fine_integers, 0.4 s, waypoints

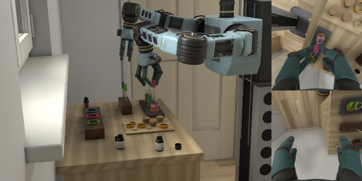R 470 -234 200, 17 -1 -99, 9 100 0, 112, tips 19 -66 131, 19 66 131, -19 66 131, -19 -66 131. L 402 63 138, -14 -9 -99, 91 37 -17, 6, tips 19 10 130, 19 -12 132, -19 -24 131, -19 24 131. Base. Camera 684 1573 522, -14 -95 -26, -99 15 -3
46979,-23379,20044,1266,29694,-87,11170,1860,-6587,13115,1857,6571,13121,-1857,6571,13121,-1857,-6572,13121,40161,6282,13757,-17100,-25447,2418,605,1854,1010,13031,1857,-1215,13203,-1857,-2393,13139,-1857,2397,13139,0,0,0

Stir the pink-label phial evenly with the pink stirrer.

46817,-23359,20129,1265,29679,-115,11170,1860,-6583,13116,1857,6567,13123,-1857,6567,13123,-1857,-6567,13123,39913,6601,13709,-16800,-25059,1523,0,1853,-4,12575,1857,416,12479,-1857,-2380,13141,-1857,2383,13140,-5,6,-1
